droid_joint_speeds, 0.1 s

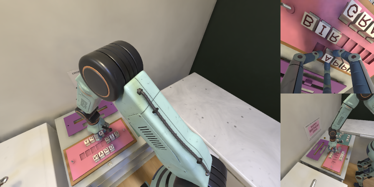R joints -23 35 109 -6 30 -64, 424 188 864, 0 0 -100, -3 100 0, 31, tips 0 -22 145, 21 12 146, -21 12 146. Torso joints 292. Base. Camera 37 165 1544, 56 -39 -73, -57 -82 0

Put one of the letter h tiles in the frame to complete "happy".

[0.00, -0.01, 0.00, 0.00, 0.01, 0.00, 0.76, 0.000, 0.000, 0.000, 0.000, 0.000, 0.000, 0.000, 0.000, 0.000, 0.000, 0.000, 0.000, 0.00]
